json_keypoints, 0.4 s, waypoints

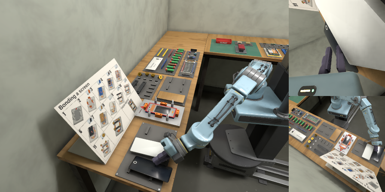R 612 643 22, 79 44 -42, -37 -20 -91, 13. Base. Camera 582 1012 619, 15 -79 -60, -99 -17 -3
{"arm": {"points": [516.5, 590.4, 73.3, 617.8, 646.4, 37.4, 605.5, 639.7, 7.5]}, "base": [0.0, 0.0, 0.000]}

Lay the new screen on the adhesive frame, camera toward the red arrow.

{"arm": {"points": [418.2, 631.6, 46.1, 537.7, 651.2, 45.2, 533.1, 650.0, 12.6]}}
